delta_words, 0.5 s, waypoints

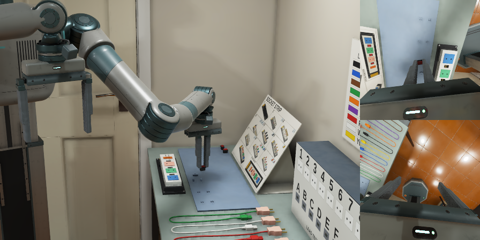R -276 369 1098, 0 100 0, -87 0 -49, 128. L 88 715 1756, 1 100 0, -94 1 -35, 17. Base. Camera 803, 0 30 96, 100 -1 0

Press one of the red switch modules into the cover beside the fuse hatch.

R right 0 L left 94 up 1 away 101 cw 11 close 6 B500500500
